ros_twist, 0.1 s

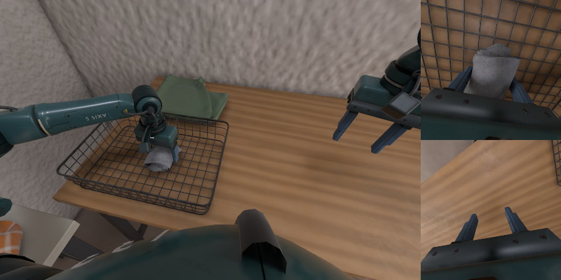R 419 -229 1017, 1 0 -100, 30 95 1, 60. L 438 239 824, 0 0 -100, 8 100 0, 79. Base. Head 11 47. Camera 107 16 1292, 67 13 -73, 20 -98 0

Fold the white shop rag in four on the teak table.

right_twist: {linear: {x: 0.000, y: 0.000, z: 0.000}, angular: {x: 0.00, y: 0.00, z: 0.00}}
right_gripper: {position: 0.060}
left_twist: {linear: {x: 0.000, y: 0.000, z: 0.000}, angular: {x: -0.02, y: 0.02, z: -0.02}}
left_gripper: {position: 0.090}
cmd_vel: {linear: {x: 0.000, y: 0.000}, angular: {z: 0.00}}
head: {pan: 0.00, tilt: 0.00}
